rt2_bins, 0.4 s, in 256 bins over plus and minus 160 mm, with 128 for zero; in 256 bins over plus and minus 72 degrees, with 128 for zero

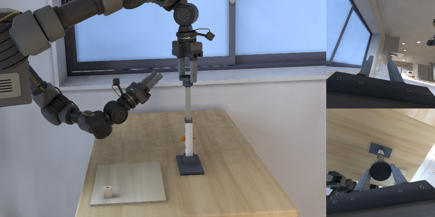R 643 -167 1064, 0 0 -100, 18 -98 0, 55. L 627 76 1034, 82 3 58, 4 -100 0, 41. Base. Camera -37 -1617 1367, 36 90 -25, 92 -38 -3

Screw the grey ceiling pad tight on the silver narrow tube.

0 128 128 128 128 128 98 101 128 128 128 128 128 128 160 128 128 128
